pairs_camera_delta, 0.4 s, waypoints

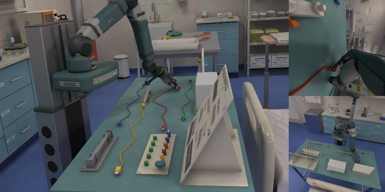R 183 -50 1984, 73 67 10, 15 -30 94, 22, tips 14 21 125, 15 73 125, 6 44 74. Base. Camera 554, -8 -95 -29

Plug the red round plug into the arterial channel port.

position x=+4 y=+2 z=-7 rotation rx=-0.1 ry=+0.6 rz=+0.0 grip=+1 thumb thumb_x=+1 thumb_y=-1 thumb_z=+0 index index_x=+0 index_y=+0 index_z=+0 middle middle_x=+0 middle_y=+0 middle_z=+0 | base forward=+0 left=+0 turn_left=+0.0
